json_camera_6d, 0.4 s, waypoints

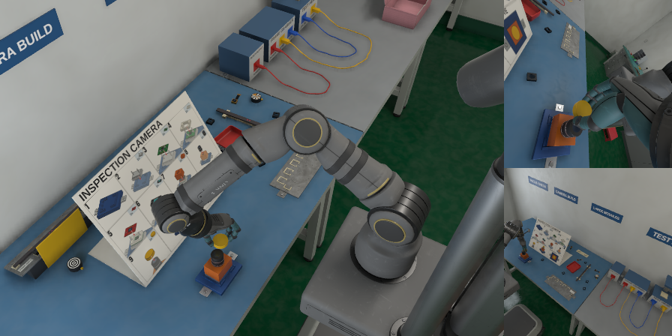R -75 168 1148, 0 66 75, 88 -36 31, 30, tips 13 17 105, 18 59 105, 4 59 105. Base. Camera 1092, 0 -67 -75
{"arm": {"position": [-0.075, 0.168, 1.148], "rotation": [-0.480, -0.657, 0.581, 0.877, -0.363, 0.315], "gripper": 0.030, "thumb": [0.013, 0.017, 0.105], "index": [0.018, 0.059, 0.105], "middle": [0.004, 0.059, 0.105]}, "base": [0.000, 0.000, 0.000]}

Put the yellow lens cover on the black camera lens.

{"arm": {"position": [-0.086, 0.192, 1.141], "rotation": [-0.480, -0.656, 0.582, 0.877, -0.359, 0.319], "gripper": 0.014, "thumb": [0.015, 0.038, 0.099], "index": [0.018, 0.045, 0.101], "middle": [0.003, 0.051, 0.102]}, "base": [0.000, 0.000, 0.000]}
